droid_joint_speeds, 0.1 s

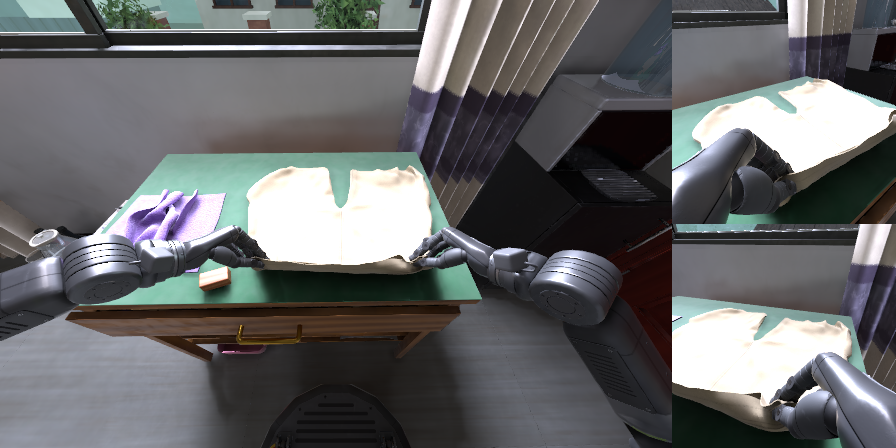R joints 14 47 0 141 56 -70 53, 412 -171 229, 8 60 -80, 99 1 11, 0, tips 16 45 124, 23 53 126, 8 53 126, -12 47 122, -28 49 109. L joints 68 81 -69 136 68 -32 57, 406 158 231, -4 -58 -81, -96 24 -13, 0, tips 17 -46 124, 22 -57 127, 4 -50 127, -13 -47 122, -27 -49 109. Torso joints 170. Base. Head 0 39. Camera 168 0 632, 65 0 -76, 0 -100 0

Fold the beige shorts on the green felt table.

[-0.34, 0.01, 0.10, 0.10, -0.05, 0.03, 0.01, 1.00, 0.000, 0.000, 0.000, 0.000, 0.000, 0.000, 0.000, 0.000, 0.000, 0.000, 0.000, 0.000, 0.000, 0.000, 0.000, -0.17, 0.12, -0.15, -0.02, 0.31, 0.32, -0.42, 1.00, 0.000, 0.000, 0.000, 0.000, 0.000, 0.000, 0.000, 0.000, 0.000, 0.000, 0.000, 0.000, 0.000, 0.000, 0.000, 0.000, 0.000, 0.000, 0.00, 0.00, 0.00]
